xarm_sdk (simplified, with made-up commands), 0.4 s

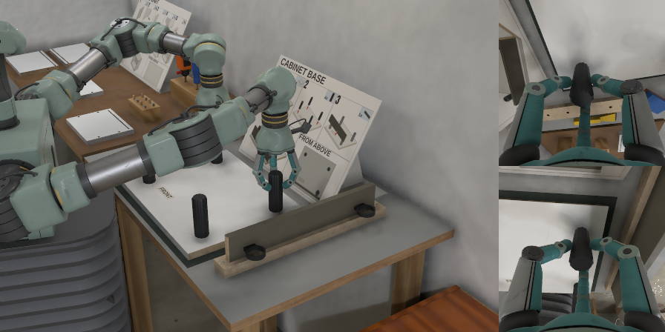R 603 -14 98, 0 0 -100, -13 -99 0, 33, tips 0 -25 147, 22 10 146, -18 15 147. L 505 269 97, 0 -1 -100, -78 -62 0, 33, tips 0 24 146, 18 -16 146, -24 -6 146. Base. Camera 286 -1339 858, 17 87 -47, 98 -20 -3
right.set_servo_cartesian([603.0, -14.5, 97.6, 179.8, 0.2, -7.5])
right.set_gripper_position(196)
right.move_thumb(0.0, -25.4, 147.0)
right.move_index(22.4, 9.6, 146.1)
right.move_middle(-18.1, 14.7, 146.6)
left.set_servo_cartesian([505.4, 269.4, 96.8, 179.9, -0.4, -51.7])
left.set_gripper_position(197)
left.move_thumb(0.0, 24.3, 146.0)
left.move_index(18.2, -16.0, 146.1)
left.move_middle(-24.2, -6.1, 146.1)
base.move(0.0, 0.0, 0.0)

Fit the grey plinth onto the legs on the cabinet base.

right.set_servo_cartesian([603.3, -14.4, 125.9, 180.2, -0.3, -7.7])
right.set_gripper_position(277)
right.move_thumb(0.0, -31.0, 146.9)
right.move_index(27.4, 14.6, 146.1)
right.move_middle(-26.1, 16.7, 146.6)
left.set_servo_cartesian([505.8, 270.8, 122.7, 179.8, -0.3, -51.8])
left.set_gripper_position(269)
left.move_thumb(0.0, 30.3, 146.0)
left.move_index(25.2, -17.0, 146.1)
left.move_middle(-27.4, -14.2, 146.1)
base.move(0.0, -0.1, 0.0)
